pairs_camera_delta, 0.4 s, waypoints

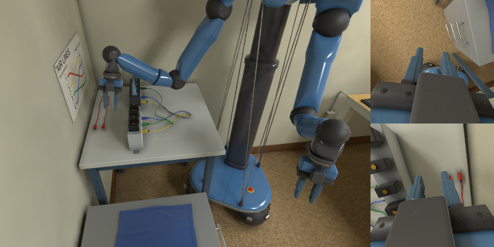R -338 -79 1026, -13 93 34, -98 -7 -19, 33. L 375 225 712, -13 90 41, -92 -27 29, 33. Base. Camera 745, 3 -79 -62

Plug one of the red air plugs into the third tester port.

R: position x=-79 y=+54 z=+113 rotation rx=+3.7 ry=+1.5 rz=-8.1 | L: position x=+0 y=+0 z=+0 rotation rx=-0.1 ry=+0.0 rz=-0.1 | base forward=+0 left=+0 turn_left=+0.0
